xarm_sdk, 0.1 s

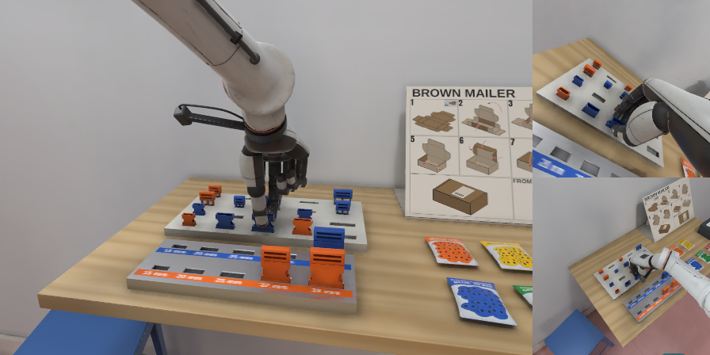R 640 -269 49, 3 -1 -100, 99 -12 3, 9, tips 22 51 176, 34 80 178, 9 81 177, -14 57 92, -30 56 84. Base. Camera 3 -318 318, 95 7 -30, 7 -100 -1
arm.set_servo_cartesian([640.2, -268.5, 48.7, 178.0, 0.1, 83.0])
arm.set_gripper_position(54)
arm.move_thumb(21.6, 50.9, 176.2)
arm.move_index(33.9, 80.4, 177.9)
arm.move_middle(8.6, 81.2, 177.4)
arm.move_ring(-14.1, 57.1, 92.5)
arm.move_little(-30.5, 56.0, 83.6)
base.move(0.0, 0.0, 0.0)

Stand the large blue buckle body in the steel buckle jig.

arm.set_servo_cartesian([640.9, -267.9, 49.7, 178.0, 0.1, 83.0])
arm.set_gripper_position(0)
arm.move_thumb(22.6, 63.6, 172.8)
arm.move_index(32.7, 74.8, 176.1)
arm.move_middle(8.1, 76.2, 175.7)
arm.move_ring(-14.1, 57.1, 88.5)
arm.move_little(-29.6, 57.0, 80.3)
